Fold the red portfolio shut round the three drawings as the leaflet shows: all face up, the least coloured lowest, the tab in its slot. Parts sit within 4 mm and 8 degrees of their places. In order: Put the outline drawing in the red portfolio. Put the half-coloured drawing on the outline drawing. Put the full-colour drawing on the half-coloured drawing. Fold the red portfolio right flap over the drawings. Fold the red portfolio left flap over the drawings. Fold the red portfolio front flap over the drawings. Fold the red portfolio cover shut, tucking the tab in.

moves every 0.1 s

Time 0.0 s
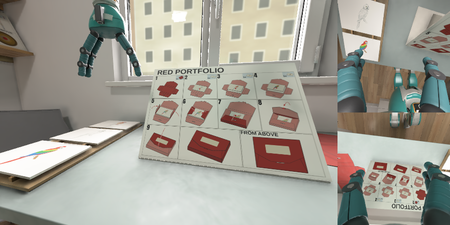C509 R536464293500600500400500505126t500425646i512574647m488574647e605423275 L461484338500600500600500494126t500575645i512426647m488426647e399439297 E503509

hold
R500497500e500504506 L500497500e500503502
R500490499e498509515 L500489499e500505505
R500481499e496507519 L501480500501500500500e502502506
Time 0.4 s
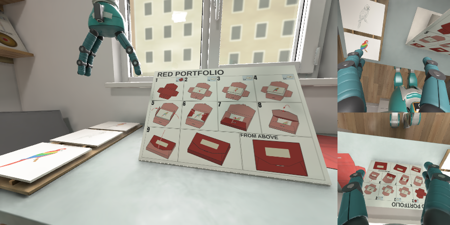C509 R536464292500600501400500505126t500425646i512574647m488574647e605427278 L461483337500600501600500494126t500575645i512426647m488426647e399443298 E503509

R500475499501500500500e494502517 L501474500e503497505
R500474499e493498514 L500473500e504493504
R500476499e493494510 L500475500e504490502
R500480501e494493507 L500479500e504489501
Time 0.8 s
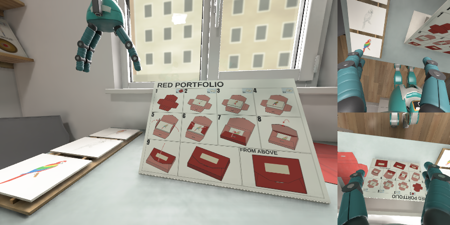C509 R535462291500600502400500506126t500425646i512574647m488574647e602436283 L461481336500600501600500494126t500575645i512426647m488426647e401449298 E503509

R500485501499500500500e495496507 L500485500e504492501
R500490501e496498506 L501491501e503494500
R500497502499500500500e497502505 L501499501e503500501
R500502501e498505504
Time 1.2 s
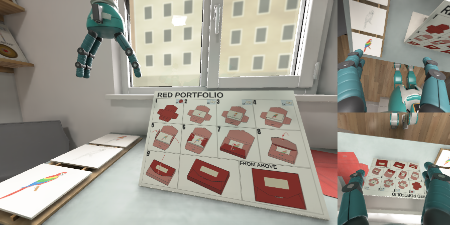C509 R535466290500600501400500506126t500425646i512574647m488574647e600443284 L461486336500600501600500494126t500575645i512426647m488426647e402455297 E503509

hold
L500499500
L500497500500501500500
hold
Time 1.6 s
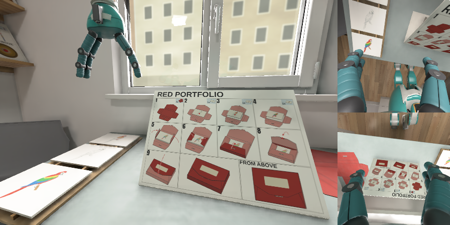C509 R535466290500600501400500506126t500425646i512574647m488574647e600443285 L461485336500600501600500493126t500575645i512426647m488426647e402455298 E503509

L500500500t500505497i500495497m500495497
Lt500515491i500485492m500485492
Lt500523484i500476486m500476486
Lt500522483i500476484m500476484
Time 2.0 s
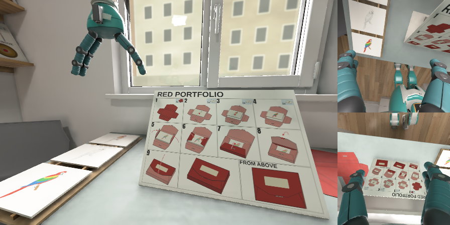C509 R535466290500600501400500506126t500425646i512574647m488574647e600443285 L461485336500600500600500493126t500592635i512409638m488409638e402455298 E503509

hold
hold
hold
hold
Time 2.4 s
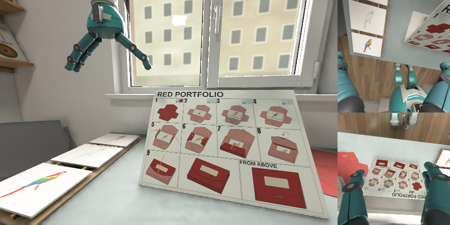C509 R535466290500600501400500506126t500425646i512574647m488574647e600443285 L461485336500600500600500493126t500602626i512398629m488398629e402455298 E503509

R491500508503500505500e503495496 L497504502500497500500t500495505i500506504m500506504
R480499519507501510500e505488491 L493510505500493500500t500488510i500513508m500513508e494498495
R471496532512502515500e504491493 L487518508500489500500t500488510i500513508m500513508e490495492
R465493544516502520500e502503500 L483525511500485500500t500486511i500512508m500512508e487496491
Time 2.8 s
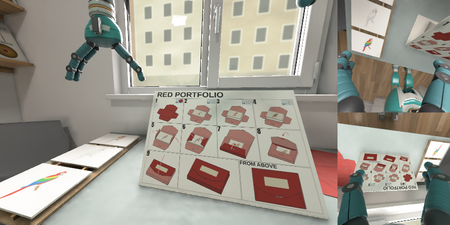C509 R526465301484598514402483506126t500425646i512574647m488574647e601440283 L457491338500600500600500506126t500591635i512410636m488410636e400454296 E503509

R461484559523500524500 L478530514500480500500t500487509i500511507m500511507e486502491
R461475570530499526500e500519508 L476534517500478500500t500488508i500512508m500512508
R467464573536498524500 L475536517500477500500t500493503i500506503m500506503
R476456571539497520500 L475537517500477500500t500498501i500502501m500502501
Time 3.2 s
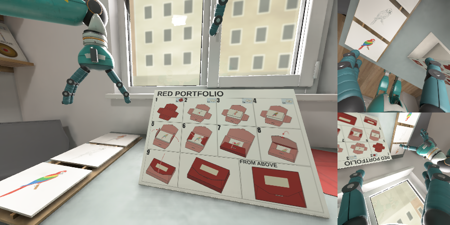C509 R510451331453571552413452487126t500425646i512574647m488574647e600445286 L446506345500600500592500538126t500579643i512421643m488421643e394458293 E503509

R485447564542496516500 L475534517501478500500t500498501i500502501m500502501
R493444556543496512500 L475536517501478500500t500487505i500511505m500511505
R499442545545495507500 L475536517501477500500t500499501i500503502m500503502
R502443534546495502500 L475536517500477500500t500494502i500504502m500504502
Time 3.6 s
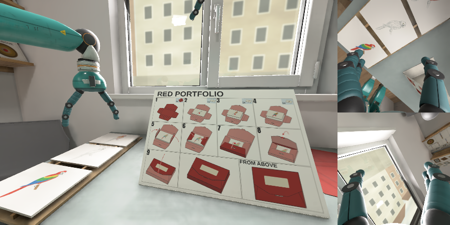C509 R507426354441522578422462451126t500425646i512574647m488574647e601451287 L435522353500600500574500567126t500573646i512426646m488426646e392464292 E503509

R504446522546494498500e507511498 L475536517500477500500t500506498i500497499m500497499
R505451512546494494500 L476536517501478501500
R503460501546493490500 L479534515501478501500
R501471493545493486500 L482533512500478500500t500502499
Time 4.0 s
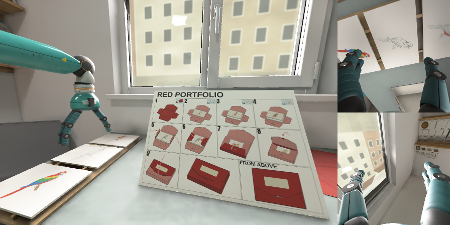C509 R508408358433483573426505433126t500425646i512574647m488574647e604455286 L427536359499600499551501586126t500577645i512424645m488424645e392472293 E503509

R498483485544492482500 L487527508501479500500
R495494479542491479500 L493522505501482500500
R494508475540489477500 L497515502500488500500
R494522474538487474500e509472481 L499509501500493500500
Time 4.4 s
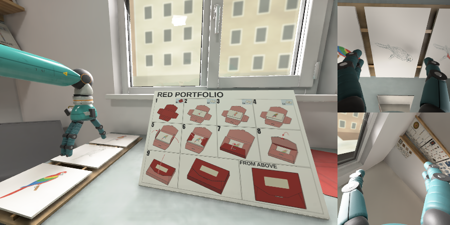C509 R505406347414470541451572450126t500425646i512574647m488574647e609447279 L423546362500600499525501597126t500578644i512424645m488424645e394476294 E503509

R497538473535486471500e506479485 L500504500501496500500
R501552473532484468500e504483488
R510562473529482467500e504488490
R519572475525480465500e503491492
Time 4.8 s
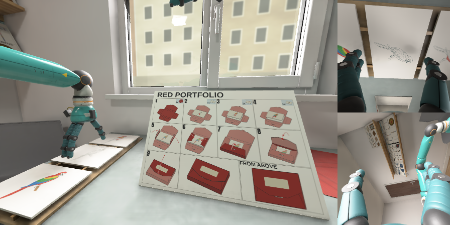C509 R507431335401504511502599486126t500425646i512574647m488574647e612440274 L423547362500600500523500597126t500578644i512424645m488424645e393477294 E503509

R531578476521478463500e502493494
R542578477517478462500e503494493
R552573479512478464500e502496495
R558564481508479466500e502497496
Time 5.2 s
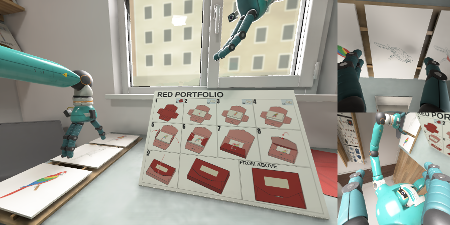C509 R527465325417555487553584516126t500425646i512574647m488574647e614438270 L423547362500600500523500597126t500578644i512424645m488424645e393477294 E503509

R554549483504482472500e501498498
R544535486501486478500t500504500i500496500m500496500e500498499
R525524489499492487500t500512500i500488500m500488500e501500499
R508516491
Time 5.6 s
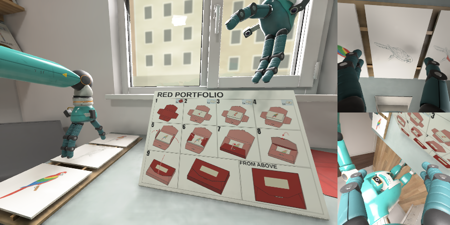C509 R543480319438574475569567527116t500433646i512566647m488566647e615438269 L423547362500600500523500597126t500578644i512424645m488424645e393477294 E503509

R502521487t500510500i500489500m500489500
R502530483t500507500i500489500m500489500
R503538478t500506500i500489500m500489500
R504543475t500506500i500490500m500490500e515511485
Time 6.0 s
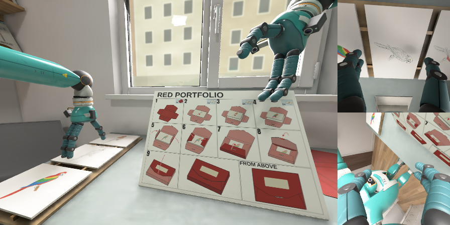C509 R544494311438574475569567527094t500442646i512553647m488553647e620442265 L423547362500600500523500597126t500578644i512424645m488424645e393477294 E503509

R505546473t500506500i500496500m500496500e513510486
R505545473t500507500i500497500m500497500
R504540476t500499500i500498500m500498500
R504533480t500508501i500489500m500489500
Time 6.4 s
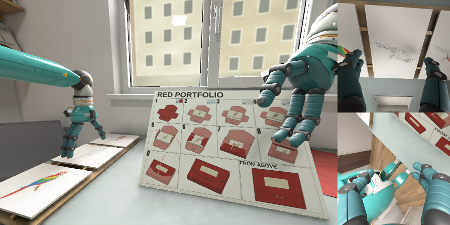C509 R546513300438574475569567527085t500446646i512549647m488549647e625447259 L423547362500600500523500597126t500578644i512424645m488424645e393477294 E503509

R503524486t500503500i500499500m500499500
R501515492t500507500i500496500m500496500
R500507496t500500499i500504500m500504500
hold
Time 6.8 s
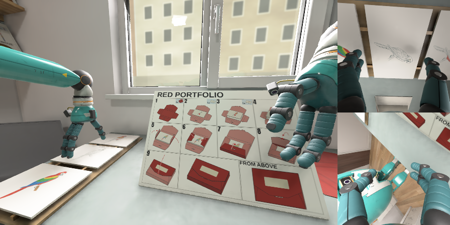C509 R547518296438574475569567527076t500452646i512545647m488545647e627449257 L423547362500600500523500597126t500578644i512424645m488424645e393477294 E503509

hold
hold
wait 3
L500503501
L500507502
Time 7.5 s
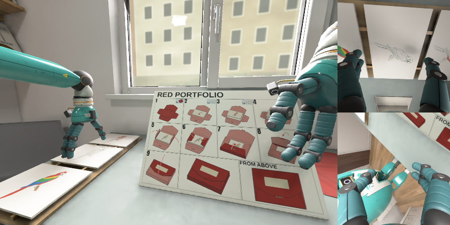C509 R547518296438574475569567527080t500451646i512548647m488548647e627449257 L423548362500600500523500597126t500578644i512424645m488424645e393477294 E503509

L500512503
L500514503
L500514502
L500511501
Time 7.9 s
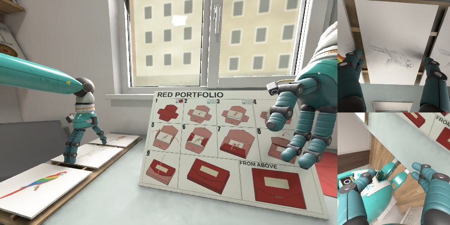C509 R547518296438574475569567527080t500451646i512548647m488548647e627449257 L423554363500600500523500597126t500578644i512424645m488424645e395480295 E503509

L500509500
L500508500
L500507500
L500505500
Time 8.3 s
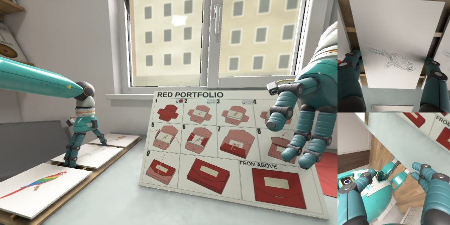C509 R547518296438574475569567527080t500451646i512548647m488548647e627449257 L423557363500600500523500597126t500579644i512423645m488423645e396482295 E503509

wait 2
Lt500495502
Lt500491503i500503501m500503501
Lt500488505i500506503m500506503
Lt500488505i500508503m500508503
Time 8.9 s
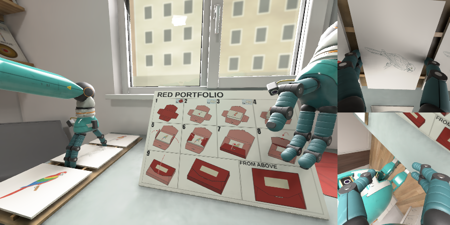C509 R547518296438574475569567527080t500451646i512548647m488548647e627449257 L423557363500600500523500597126t500576645i512422645m488422645e396482295 E503509

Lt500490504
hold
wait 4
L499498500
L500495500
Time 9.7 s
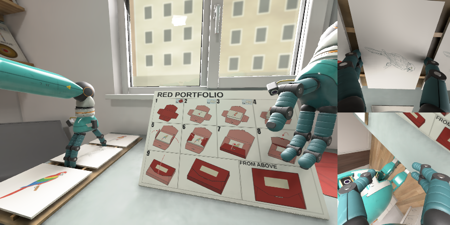C509 R547518296438574475569567527080t500451646i512548647m488548647e627449257 L423557363500600500523500597126t500576645i512423645m488423645e396482295 E503509

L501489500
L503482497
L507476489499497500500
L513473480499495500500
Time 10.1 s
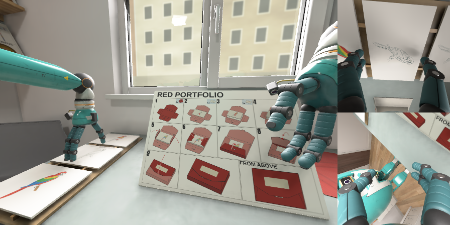C509 R547518296438574475569567527080t500451646i512548647m488548647e627449257 L425548360500600500520500598123t500569648i512429647m488429647e394478294 E503509

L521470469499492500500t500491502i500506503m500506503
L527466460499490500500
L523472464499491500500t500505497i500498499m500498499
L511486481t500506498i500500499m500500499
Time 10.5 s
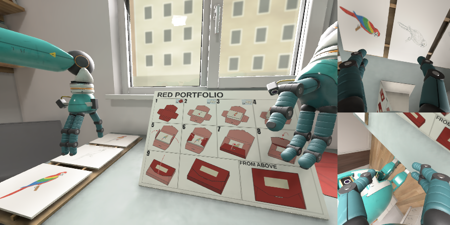C509 R547518296438574475569567527080t500451646i512548647m488548647e627449258 L434536346499600500508500600118t500566648i512431648m488431648e387471289 E503509

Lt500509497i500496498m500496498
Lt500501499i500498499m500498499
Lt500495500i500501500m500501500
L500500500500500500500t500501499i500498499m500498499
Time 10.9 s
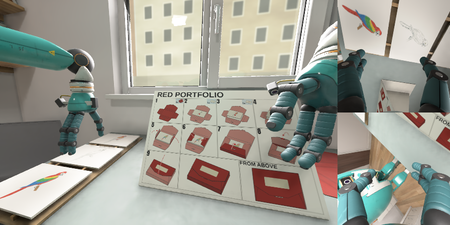C509 R547518296438574475569567527080t500451646i512548647m488548647e627449257 L434536345499600500508501600120t500567646i512430647m488430647e387470288 E503509

L497502504500501500500t500509498i500494498m500494498
L494506510500503500500i500493498m500493498
L488513519500505500500
L482518528501507500500
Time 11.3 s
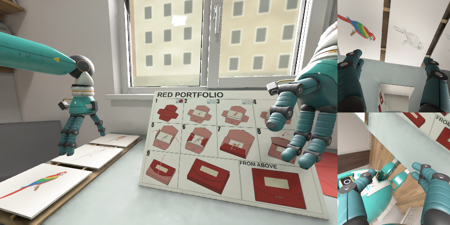C509 R547518296438574475569567527080t500451646i512548647m488548647e627449257 L432538350499600499512501599126t500577644i512424645m488424645e388472290 E503509

L481521531501508500500
L482522529501507500500
L487518520501505500500
L493513512
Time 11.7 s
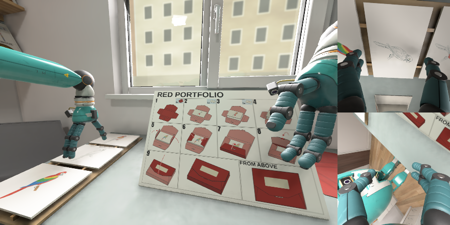C509 R547518296438574475569567527080t500451646i512548647m488548647e627449257 L424547361500600499522500598126t500578644i512423645m488423645e394478294 E503509

L497507505
hold
hold
hold
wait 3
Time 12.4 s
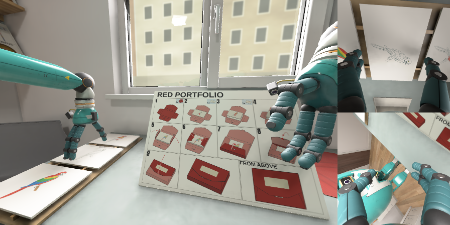C509 R547518296438574475569567527080t500451646i512548647m488548647e627449257 L424549362500600500522500597126t500578644i512423645m488423645e394479294 E503509

L500504501500501500500
L500509501
L500512500
L500512499
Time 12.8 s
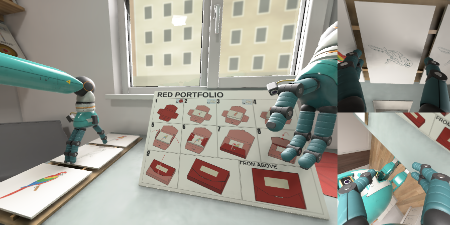C509 R547518296438574475569567527080t500451646i512548647m488548647e627449257 L424553363500600500523500597126t500578644i512423645m488423645e395480295 E503509

L500511499
L500510500
L500508501
L500506500
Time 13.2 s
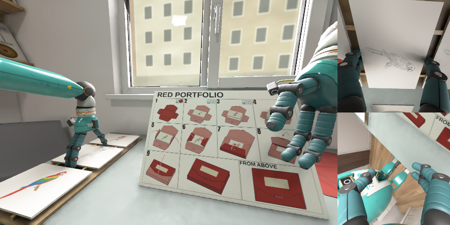C509 R547518296438574475569567527080t500451646i512548647m488548647e627449257 L424557363500600500523500597126t500578644i512422645m488423645e396482295 E503509

hold
hold
Lt500495502i500502501m500502501
Lt500491504i500505502m500505502
Lt500488505i500508503m500508503
Lt500487504i500509503m500509503
Lt500488504
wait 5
L500498500
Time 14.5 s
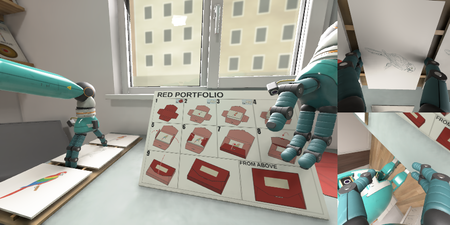C509 R547518296438574475569567527080t500451646i512548647m488548647e627449257 L424557362500600500523500597126t500577644i512424645m488424645e396483295 E503509

L500494500
L501488499
L503483497500499500500
L507477490500497500500
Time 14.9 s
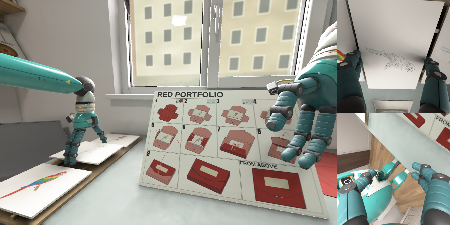C509 R547518296438574475569567527080t500451646i512548647m488548647e627449257 L425551361500600500522500598126t500577645i512423645m488424645e395480294 E503509

L513473481499495500500
L520469470499493500500
L525466460499490500500
L527464455499489499500
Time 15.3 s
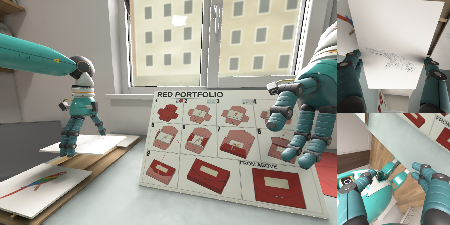C509 R547518296438574475569567527080t500451646i512548647m488548647e627449257 L433537347499600500510500600126t500577645i512423645m488424645e388473290 E503509

L528464452499489499500
L528464451499488500500e492478491
L528464451499488500500
L529465452498488500500
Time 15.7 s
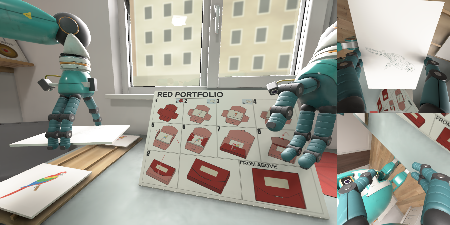C509 R547518296438574475569567527080t500451646i512548647m488548647e627449257 L445521326499600501493499600126t500577645i512423645m488424645e383464285 E503509

L532466454498488500500
L538471461499489500500
L543478469499489500500
L547488480499489500500
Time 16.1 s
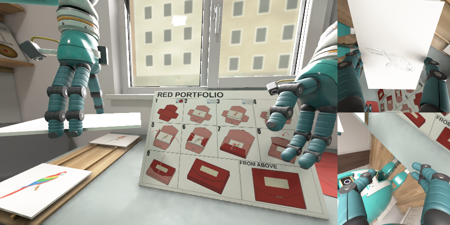C509 R547518296438574475569567527080t500451646i512548647m488548647e627449258 L460511312499600501478499597126t500577645i512423645m488424645e389459289 E503509

L546497491499491500500e535497526
L536502498499493499500
L523503502500496499500
L511503502500498500500
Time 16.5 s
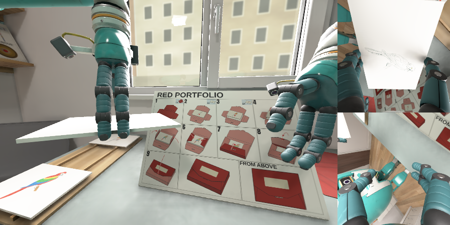C509 R547519296438574475569567527080t500451646i512548647m488548647e627449257 L476511310500600500467500594126t500577645i512423645m488424645e402459298 E503509

hold
Lt500490504i500509504m500509504
hold
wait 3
B500498496
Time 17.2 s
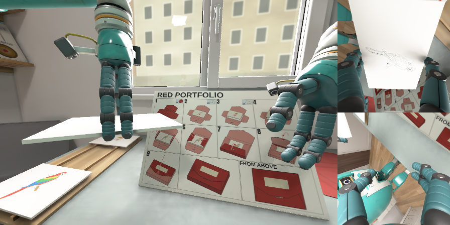C509 R547518296438574475569567527080t500451646i512548647m488548647e627449257 L476511310500600500467500594126t500577644i512424646m488424646e403459299 E503509

B501494484
B503488468
B504482452
B504477441
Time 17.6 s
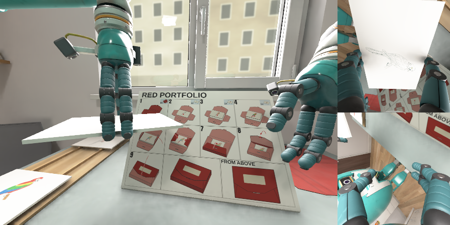C509 R547518296438574475569567527080t500451646i512548647m488548647e627449257 L476511310500600500467500594126t500577644i512424646m488424646e403459299 E503509

B504474434
B504473433
B504475436
B504478444
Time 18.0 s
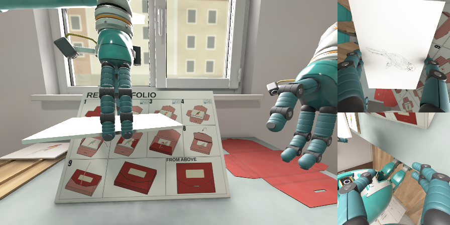C509 R547518296438574475569567527080t500451646i512548647m488548647e627449257 L476511310499600500467500594126t500577644i512424646m488424646e403459299 E503509

B503483456
B502489472
Lm500507502 B501496488
hold
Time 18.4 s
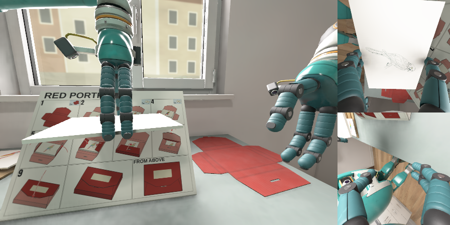C509 R547519296438574475569567527080t500451646i512548647m488548647e627449257 L476511310499600500467500594126t500577644i512424646m488424646e403459299 E503509

B500500499
B500499497
B500498495
B501497493
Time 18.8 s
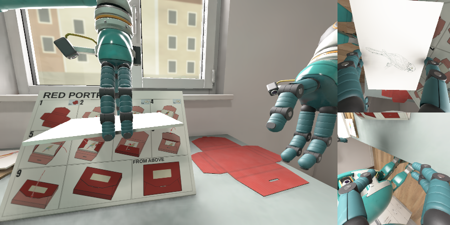C509 R547518296438574475569567527080t500451646i512548647m488548647e627449257 L476511310500600500467500594126t500577644i512424646m488424645e403459299 E503509

B501496491
B501496490
B501496489
B501496488
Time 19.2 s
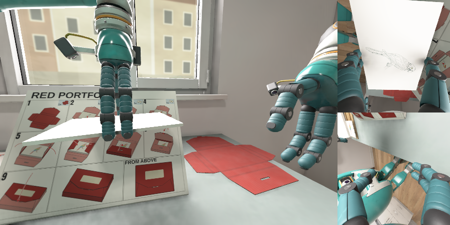C509 R547518296438574475569567527080t500451646i512548647m488548647e627449257 L476511310500600500467500594126t500577644i512424646m488424645e403459299 E503509

B501495487
B501494486
B501494485
B501494485
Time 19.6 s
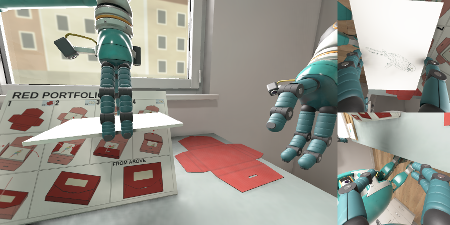C509 R547518296438574475569567527080t500451646i512548647m488548647e628449257 L476511310500600500467500594126t500577644i512424646m488424645e404459299 E503509

B501494484
B502494483
B502494483
L500500500 B501493483
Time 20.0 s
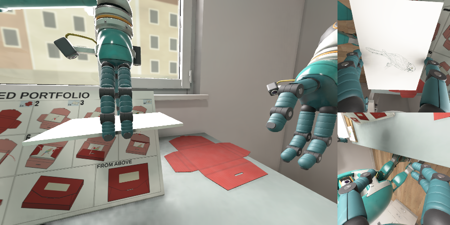C509 R547518296438574475569567527080t500451646i512548647m488548647e627449257 L476511310500600500467500594126t500577644i512424646m488424645e403459299 E503509

Lt500488504i500507502m500508503 B501493482
B501493482
B502493482
B502493483
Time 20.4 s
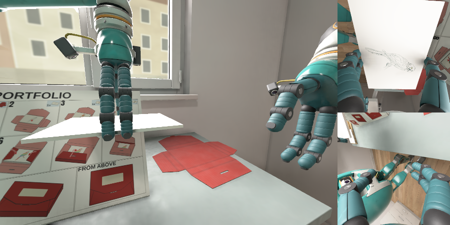C509 R547518296438574475569567527080t500451646i512548647m488548647e627449257 L476511310500600500467500594126t500577645i512423645m488424645e403459299 E503509

B501494484
B501494484
B501494484
Lt500490504i500509503m500509503 B501494485
